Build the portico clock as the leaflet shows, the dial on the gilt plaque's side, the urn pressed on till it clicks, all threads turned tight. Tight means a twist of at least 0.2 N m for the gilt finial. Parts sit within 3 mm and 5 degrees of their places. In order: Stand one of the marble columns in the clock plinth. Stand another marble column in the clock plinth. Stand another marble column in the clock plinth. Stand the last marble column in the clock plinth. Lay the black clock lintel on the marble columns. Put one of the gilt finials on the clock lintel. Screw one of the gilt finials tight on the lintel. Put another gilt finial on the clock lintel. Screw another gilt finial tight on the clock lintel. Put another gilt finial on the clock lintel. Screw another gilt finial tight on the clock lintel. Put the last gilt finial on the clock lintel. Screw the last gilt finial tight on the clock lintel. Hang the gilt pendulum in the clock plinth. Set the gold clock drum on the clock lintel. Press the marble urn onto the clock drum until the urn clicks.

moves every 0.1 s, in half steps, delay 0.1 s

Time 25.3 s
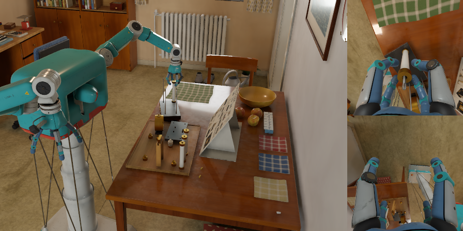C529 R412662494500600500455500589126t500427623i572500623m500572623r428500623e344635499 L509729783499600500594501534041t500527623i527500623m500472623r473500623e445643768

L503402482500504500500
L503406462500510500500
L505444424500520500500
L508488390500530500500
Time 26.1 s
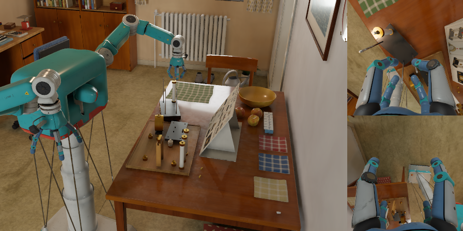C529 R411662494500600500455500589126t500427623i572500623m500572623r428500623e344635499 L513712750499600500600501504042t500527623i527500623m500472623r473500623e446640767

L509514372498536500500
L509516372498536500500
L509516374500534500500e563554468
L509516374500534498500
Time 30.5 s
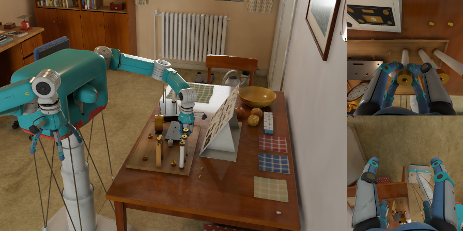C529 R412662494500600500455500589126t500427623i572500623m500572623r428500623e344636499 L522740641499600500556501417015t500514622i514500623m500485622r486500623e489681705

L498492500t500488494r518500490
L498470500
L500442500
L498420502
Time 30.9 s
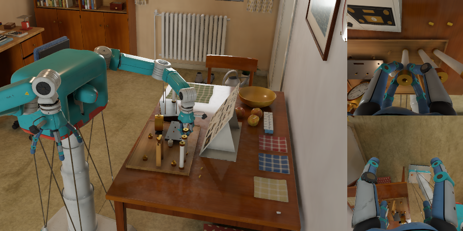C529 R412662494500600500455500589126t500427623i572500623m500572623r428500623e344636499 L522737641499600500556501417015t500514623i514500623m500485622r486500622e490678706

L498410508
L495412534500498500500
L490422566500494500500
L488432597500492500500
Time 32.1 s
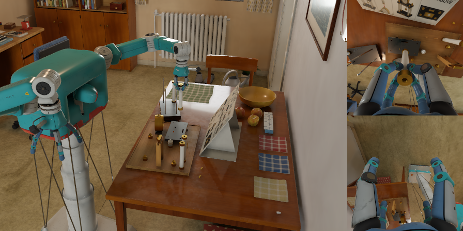C529 R412662494500600500455500589126t500427623i572500623m500572623r428500623e344636499 L515696695500600499568499427015t500514623i514500623m500485622r486500622e469652754

L485468625500490500500
L485472627502490500500
L485476625502490500500
L484480613500490500500
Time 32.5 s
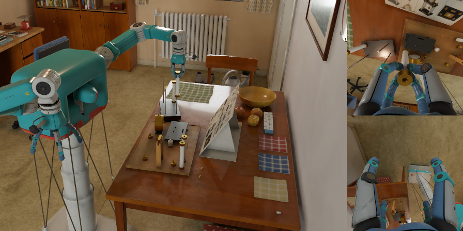C529 R412662494500600500455500589126t500427623i572500623m500572623r428500623e344636499 L512691722500600500573500432015t500514623i514500623m500485622r486500622e451641765

L486482599500492500500
L491486572500494500500
L496490546
L497494522
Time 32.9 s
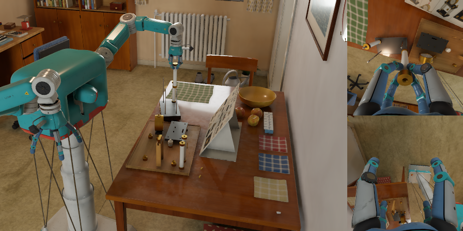C529 R411662494500600500455500589126t500427623i572500623m500572623r428500623e344636499 L509688741500600499577499436015t500514623i514500623m500485622r486500622e441634767

hold
hold
hold
hold
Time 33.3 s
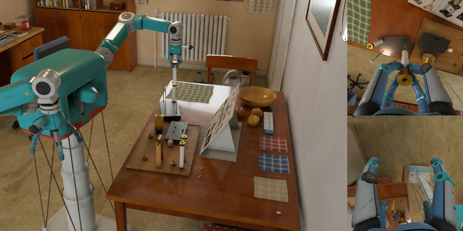C529 R412662494500600500455500589126t500427623i572500623m500572623r428500623e344636499 L509688742500600500577500436015t500514623i514500623m500485622r486500622e441634767

L500496500
L504498500
L506502500
L508504500502500500500
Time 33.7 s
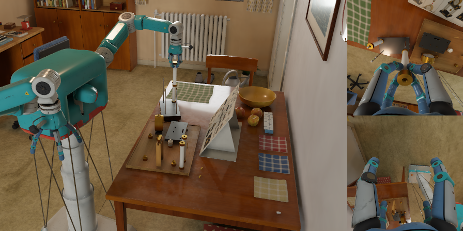C529 R411662494500600500455500589126t500427623i572500623m500572623r428500623e344636499 L510688742500600500577500436015t500514623i514500623m500485622r486500622e441634767

L508504500
L508504500
L508504502
L508502502
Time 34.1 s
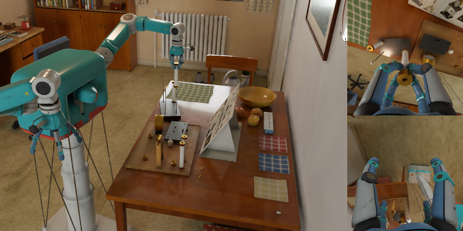C529 R412662494500600500455500589126t500427623i572500623m500572623r428500623e344636499 L512690742500600500577500436015t500514623i514500623m500485622r486500622e444636767

L506504500502500502500
L502506500
L500508500500500500500
L500508502
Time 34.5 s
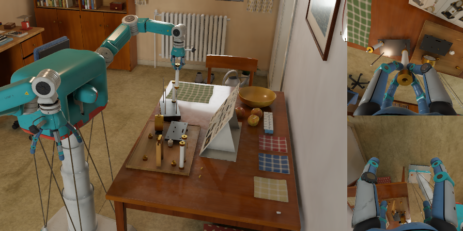C529 R412662494500600500455500589126t500427623i572500623m500572623r428500623e344636499 L513691742499600501577502436015t500514623i514500623m500485622r486500622e445637767

L498508500
L500508500
L500504500
hold
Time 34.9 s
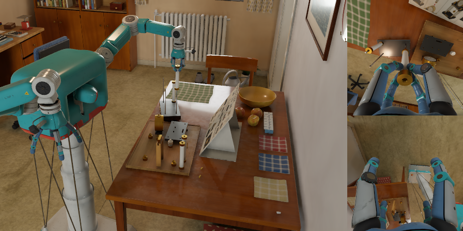C529 R412662494500600500455500589126t500427623i572500623m500572623r428500623e344636499 L513694742499600501577501436015t500514623i514500623m500485622r486500622e445638767

hold
L498518500
L498544500
L498568502
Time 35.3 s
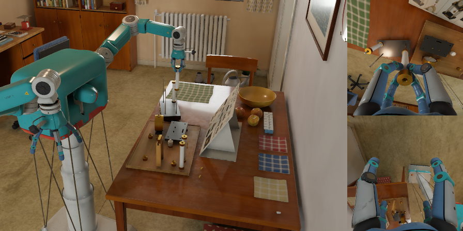C529 R411662494500600500455500589126t500427623i572500623m500572623r428500623e344636499 L513697742499600501577501436015t500514623i514500623m500485622r486500622e446638767

L498582502
L498588500
L498588500
L498586500
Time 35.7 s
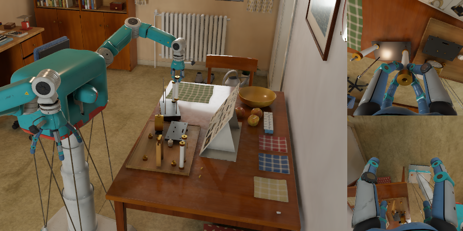C529 R411662494500600500455500589126t500427623i572500623m500572623r428500623e344636499 L513715742499600501577501436015t500514623i514500623m500485622r486500622e449643767

L500580502
L500560502
L500540500500500498500
L500528500
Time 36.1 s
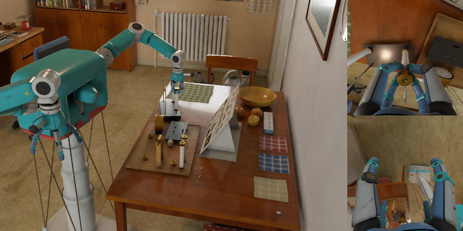C529 R412662494500600500455500589126t500427623i572500623m500572623r428500623e344636499 L513731742499600501577501436015t500513623i514500623m500485622r486500623e451649767

L500520502
L500510502
hold
hold
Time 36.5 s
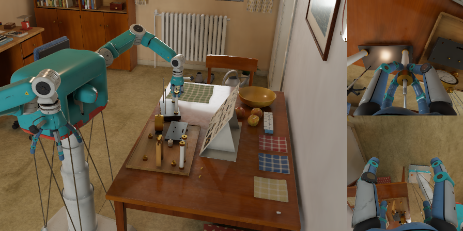C529 R411662494500600500455500589126t500427623i572500623m500572623r428500623e344636499 L513735742500600501577501436015t500513623i514500623m500485622r486500622e452651767

hold
L500498500
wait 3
Lt500492496i488500494m500510495r511500495
Lt500499499i498500499m500502499r502500499
Lt500501500i501500500m500499500r499500500
Lt500503500i502500500m500498500r498500500
Lt500504500i503500500m500497500r497500500
Lt500507500i507500500m500494500r494500500
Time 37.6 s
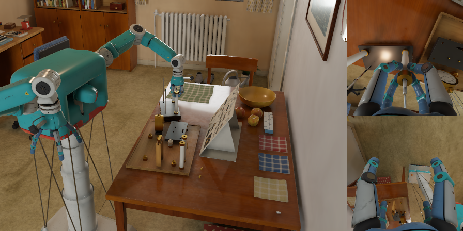C529 R412662494500600500455500589126t500427623i572500623m500572623r428500623e344636499 L513735742500600501577501436021t500516623i516500623m500482623r483500623e452651767

Lt500509500i509500500m500490500r491500500
Li508500500m500493500
hold
hold
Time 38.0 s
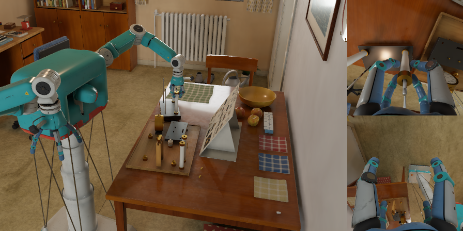C529 R412662494500600500455500589126t500427623i572500623m500572623r428500623e344636499 L513735742500600501577501436037t500525623i525500623m500475623r475500623e452651767

hold
hold
L500474502t500502500i502500500m500498500r498500500
L500448502
L500426498
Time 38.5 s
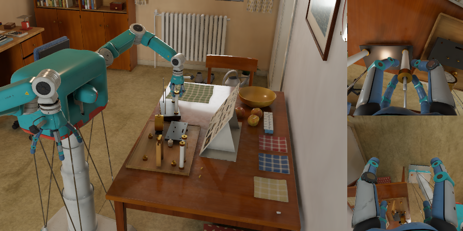C529 R412662494500600500455500589126t500427623i572500623m500572623r428500623e344636499 L513730743500600501577501436040t500527623i527500623m500473623r473500623e451648767

L500420490
L500440458498502500500
L503470420498506500500
L504494392500508502500
